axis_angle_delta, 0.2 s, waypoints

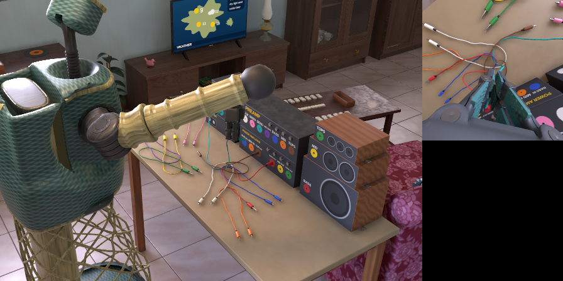R 674 -98 181, -1 -1 -100, 75 66 -1, 5. Base. Camera -526 -1670 1350, 49 70 -52, 83 -56 1

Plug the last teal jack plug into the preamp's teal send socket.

position: 1.6 -0.4 0.2; rotation: 0.00 0.00 1.00 18.0; gripper: 0.0
base: 0.0 0.0 0.0
